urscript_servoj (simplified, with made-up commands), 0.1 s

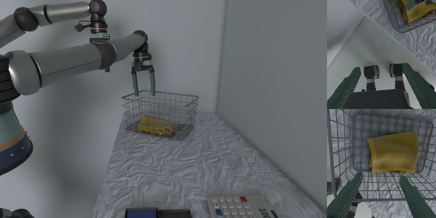R joints 99 -2 -78 24 -105 104 7, 608 -129 168, 3 -12 -99, 28 -95 12, 70. L joints 125 0 -107 56 128 -97 54, 474 -5 271, 0 0 -100, 0 -100 0, 80. Torso joints 232. Camera -75 -805 361, 74 62 -26, 65 -76 3
right: servoj([1.7209, -0.0302, -1.3606, 0.4106, -1.8254, 1.8080, 0.1289])
right: rq_move(31)
left: servoj([2.1838, -0.0048, -1.8588, 0.9764, 2.2314, -1.6989, 0.9345])
left: rq_move(0)
set_torso([0.232])

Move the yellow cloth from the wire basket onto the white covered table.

right: servoj([1.6891, -0.0363, -1.3743, 0.4070, -1.8323, 1.7894, 0.1306])
right: rq_move(22)
left: servoj([2.1835, -0.0055, -1.8588, 0.9752, 2.2314, -1.6993, 0.9342])
